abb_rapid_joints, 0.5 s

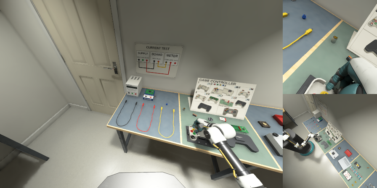R joints -6 42 103 38 -53 23, 442 -407 31, 6 19 -98, 99 -16 3, 9, tips 15 30 124, 15 64 125, 6 44 70, -10 40 62, -21 39 56. Torso joints 380. Base. Camera 85 -6 691, 76 -1 -65, -1 -100 0
MoveAbsJ [-6.3,42.2,103.1,38.4,-52.6,22.8], vmax, fine, tool0;
g_MoveTo 9.0;
Set_thumb [15.4,30.0,124.3];
Set_index [15.2,64.4,125.5];
Set_middle [6.4,43.5,69.9];
Set_ring [-9.9,40.3,61.5];
Set_little [-21.4,39.3,55.5];
Set_torso [380.5];
Set_base [0.0,0.0,0.0];

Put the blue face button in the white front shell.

MoveAbsJ [-6.8,42.7,103.5,38.4,-52.4,23.3], vmax, fine, tool0;
g_MoveTo 8.3;
Set_thumb [14.8,30.2,124.2];
Set_index [15.2,63.6,125.2];
Set_middle [6.1,43.5,73.7];
Set_ring [-9.9,40.2,64.7];
Set_little [-21.6,39.2,59.2];
Set_base [-0.1,-0.2,0.0];
